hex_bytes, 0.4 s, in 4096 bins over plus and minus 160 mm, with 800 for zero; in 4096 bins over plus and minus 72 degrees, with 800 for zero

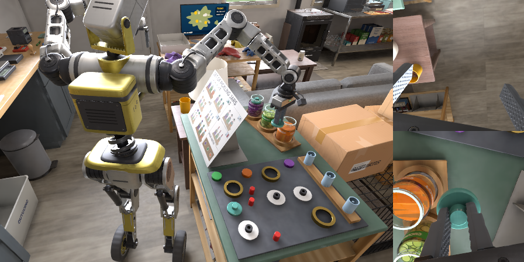R 362 577 814, 0 100 -1, -78 0 -62, 21. L -302 374 1177, 0 100 0, -99 0 11, 110. Base. Camera 1530, 0 62 78, 100 -1 0

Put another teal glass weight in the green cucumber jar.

46D463737800800800FFE800800800800800800000800800800
